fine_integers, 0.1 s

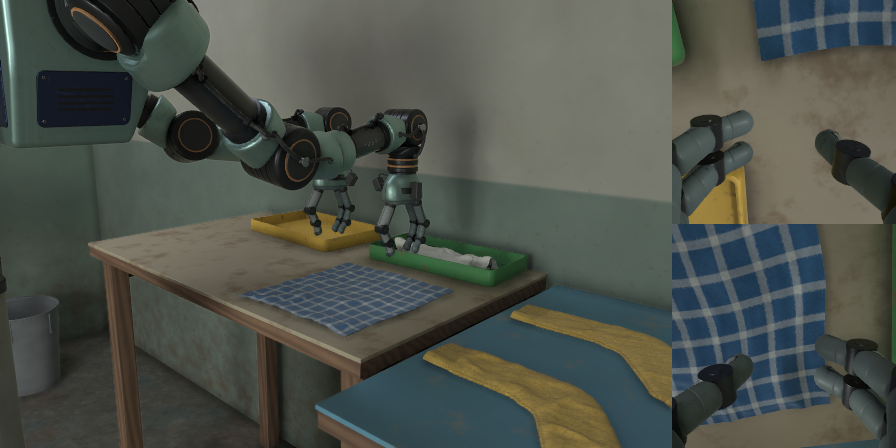R 632 -117 83, 0 0 -100, 100 0 0, 40, tips 0 -29 145, 12 28 147, -12 28 146. L 627 111 83, -4 0 -100, -100 0 4, 40, tips 0 29 145, 12 -28 146, -12 -28 147. Base. Camera -178 -923 382, 61 76 -22, 78 -63 0
63247,-11666,8323,22204,22211,-19,3985,0,-2894,14507,1152,2822,14650,-1151,2782,14647,62717,11073,8305,22012,-21956,-431,4037,0,2933,14523,1152,-2794,14632,-1151,-2834,14660,0,0,0

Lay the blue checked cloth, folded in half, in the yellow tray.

63281,-11705,8282,22206,22216,-9,4000,0,-2883,14510,1152,2879,14624,-1151,2813,14600,62808,11047,8300,22021,-21956,-442,4070,0,2911,14520,1152,-2828,14639,-1151,-2859,14662,-3271,-4594,323
